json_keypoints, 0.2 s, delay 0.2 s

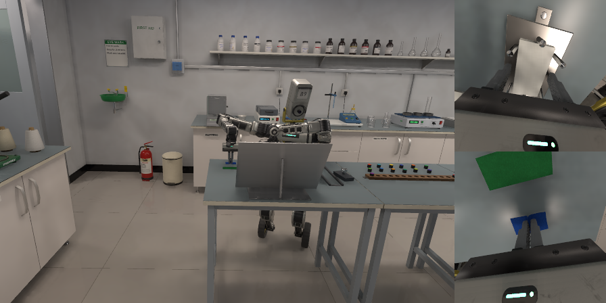R 408 -334 14, 1 0 -100, 36 -93 0, 4. L 421 -63 41, 0 0 -100, -94 -35 0, 75. Base. Camera 2043 230 605, -90 -32 -29, -35 94 3
{"right": {"points": [407.0, -334.3, 134.0, 403.4, -322.5, 14.0, 412.1, -345.2, 14.0]}, "left": {"points": [421.5, -62.5, 160.9, 377.1, -79.6, 41.0, 465.9, -46.0, 40.9]}, "base": [0.0, 0.0, 0.000]}

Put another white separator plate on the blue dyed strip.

{"right": {"points": [407.7, -334.9, 131.0, 402.9, -322.2, 11.0, 412.4, -347.0, 11.0]}, "left": {"points": [428.3, -48.7, 197.7, 384.4, -67.2, 77.8, 472.0, -30.5, 77.6]}, "base": [-0.2, 0.0, 0.000]}
